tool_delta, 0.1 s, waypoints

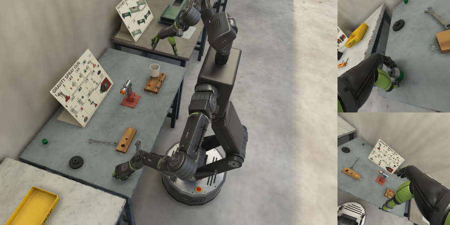R 23 744 1008, 0 100 0, -95 0 31, 96, tips 15 -12 123, 21 106 124, 4 106 125, -13 107 122, -28 104 102. L -168 1258 594, -1 100 0, 99 1 14, 37, tips 15 -20 124, 24 -73 125, 6 -72 125, -9 -41 58, -21 -40 52. Base. Camera 2042, 4 77 64, 100 -6 0

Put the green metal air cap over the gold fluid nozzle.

R499501500500500500500 L510501470500500500486t501480496i499510498m500510497r499499499l500500500 B500500500
